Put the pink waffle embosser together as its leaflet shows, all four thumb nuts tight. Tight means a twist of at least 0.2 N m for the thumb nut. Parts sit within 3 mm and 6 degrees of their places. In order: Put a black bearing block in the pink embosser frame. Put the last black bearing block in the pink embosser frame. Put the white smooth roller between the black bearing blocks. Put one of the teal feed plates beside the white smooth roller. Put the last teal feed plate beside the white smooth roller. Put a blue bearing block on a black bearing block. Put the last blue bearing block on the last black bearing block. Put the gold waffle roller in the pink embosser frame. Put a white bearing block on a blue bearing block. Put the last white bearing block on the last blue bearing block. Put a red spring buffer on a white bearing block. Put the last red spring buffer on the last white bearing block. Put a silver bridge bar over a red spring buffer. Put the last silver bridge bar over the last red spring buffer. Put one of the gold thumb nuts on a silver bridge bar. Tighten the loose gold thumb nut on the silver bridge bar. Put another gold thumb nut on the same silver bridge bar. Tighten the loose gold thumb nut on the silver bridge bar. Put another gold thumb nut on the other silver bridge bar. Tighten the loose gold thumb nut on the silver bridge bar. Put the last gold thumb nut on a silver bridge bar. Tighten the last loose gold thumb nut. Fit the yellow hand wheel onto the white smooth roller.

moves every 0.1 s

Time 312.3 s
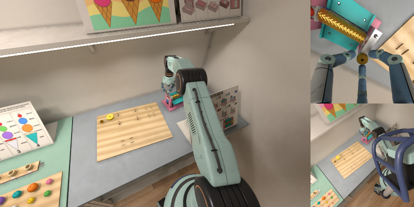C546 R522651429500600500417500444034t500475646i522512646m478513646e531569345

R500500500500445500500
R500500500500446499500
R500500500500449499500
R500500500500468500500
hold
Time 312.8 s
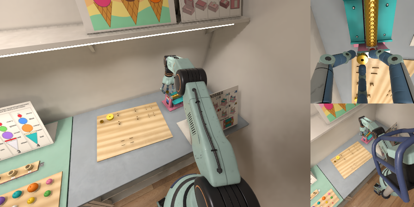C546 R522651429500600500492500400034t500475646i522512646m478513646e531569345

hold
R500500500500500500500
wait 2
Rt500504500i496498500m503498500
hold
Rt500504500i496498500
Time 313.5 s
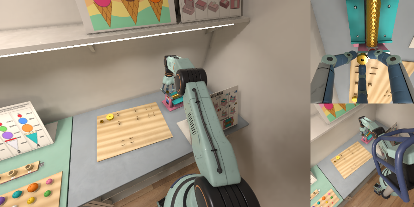C546 R522651429500600500493500400028t500478646i519511647m481511646e531569345

Rt500504500i496498500m503498500
Rt500501500i499500500m501499500
Rt500505498i493496497m506497498
Rt500509496i488493494m511494495
Rt500506497i491495495m508496496
R500500500500504500500t500506497i491494495m508495496
R500500500500522500500t500507497i490494495m509494496
R500500500500541500500t500508497i489494495m510494495
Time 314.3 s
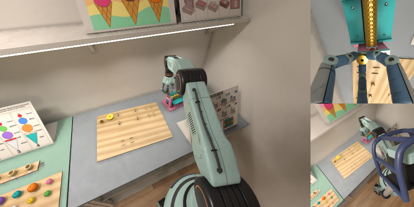C546 R522651429500600500486500401021t500482646i516509646m484510645e531569345

R500500500500550500500t500509496i487494493m511493494
R500500500500552500500t500510495i485493492m512492493
R500500500500553500500t500511494i484492491m513491492
R500499500500553500500t500512495i484492491m514491492
R500499500500552500500t500512495i483491491m514490492
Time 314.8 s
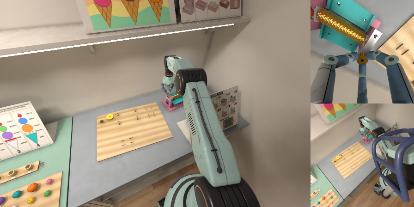C546 R522652429500600500408500462020t500482645i516509646m484510645e531569345

R500499500500553500500t500513494i482491490m515489491
R500499500500552500500
R500500500500552500500t500512494m515490491
R500500500501553500500i483492491m514490492
R500499500501553500500
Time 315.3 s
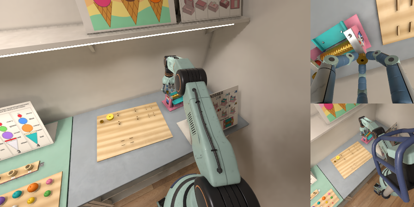C546 R522652429500600500417500556020t500482645i516509645m484509645e531568345

R500499500500553500500
R500500500500553501500i484492492m514491492
R500500500500553501500t500511495
R500499500500553500500i485492492
R500499500500552500500
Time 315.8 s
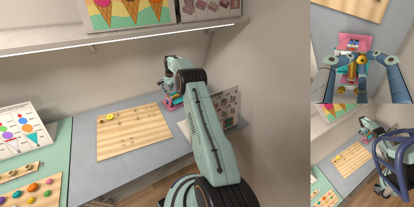C546 R522652429500600500502500600020t500482646i516509646m484509645e531569345

R500500500500553500500
R500500500500552500500
R500499500500552500500
R500499500501553500500m513491493
R500500500501553500500
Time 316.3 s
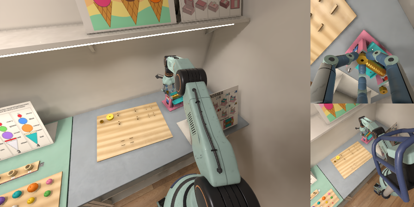C546 R522652429500600500585500553020t500482646i516509646m484509645e531569345

R500499500500552500500
R500499500500553500500
R500500500500552500500
R500500499500553500500
R500499500500553500500
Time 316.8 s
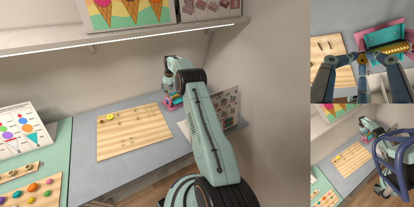C546 R522652429500600500594500467020t500482645i516509646m484509645e531569345

R500499500500552500500
R500500500501552500500
R500500500501549500500t500510495i486493492m512490492
R500499500500531500500
hold
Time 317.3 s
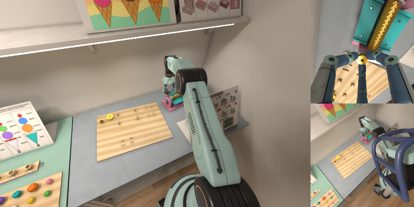C546 R522652429500600500531500405020t500482646i516509646m484509645e531569345

Rt500509496i488494494m511492494
R499499500500500500500t500507497i490495495m509493495
Rt500508497
Rt500506497i492496496m507495496
R500499500t500502499i497498499m503498499
R500498500500499500500t500499500i501500500m499500500
R499498500500493500500t500497500i502501500m497501500
R499498500500483500500t500497500i502502500m497501500
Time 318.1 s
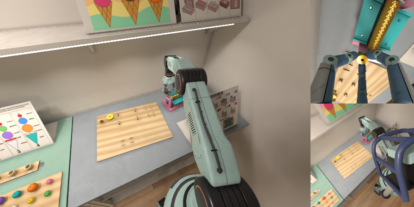C546 R522651429500600500529500404024t500480646i517510646m482510646e531569345

R500500499500467500500
R500501499500453500500i501500499m500501500
R500500500500447500500
R500500500500445500500t500499500i502501500m499501500
R500501500500444500500t500498500
